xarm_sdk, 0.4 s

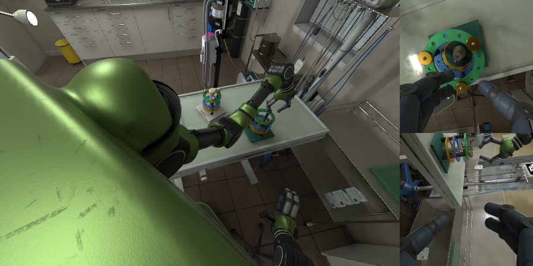R 408 -72 197, 90 40 -17, 16 7 99, 49, tips 0 -34 145, 12 33 146, -12 33 146. L 732 229 222, 0 0 -100, 72 -70 0, 32, tips 0 25 146, 12 -24 147, -12 -24 147. Base. Head 52 57. Camera 77 56 812, 34 43 -84, 79 -62 0
right.set_servo_cartesian([407.9, -72.2, 197.4, 99.8, -0.3, 114.2])
right.set_gripper_position(332)
right.move_thumb(0.0, -33.6, 145.2)
right.move_index(11.5, 32.8, 146.4)
right.move_middle(-11.5, 32.8, 146.4)
left.set_servo_cartesian([732.3, 229.0, 222.4, -179.8, 0.0, 45.7])
left.set_gripper_position(216)
left.move_thumb(0.0, 25.1, 145.7)
left.move_index(11.5, -24.3, 146.5)
left.move_middle(-11.5, -23.9, 146.8)
base.move(0.0, 0.0, 0.0)
head.move(51.9, 56.6)

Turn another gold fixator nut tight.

right.set_servo_cartesian([407.9, -72.1, 197.4, 99.8, -0.3, 114.2])
right.move_thumb(0.0, -33.8, 145.2)
right.move_index(11.5, 33.1, 146.4)
right.move_middle(-11.5, 33.1, 146.4)
left.set_servo_cartesian([708.3, 211.3, 214.6, -180.0, -0.2, 64.5])
left.set_gripper_position(218)
left.move_thumb(0.0, 24.6, 145.1)
left.move_middle(-11.5, -23.8, 146.8)
base.move(0.0, -0.1, 0.0)
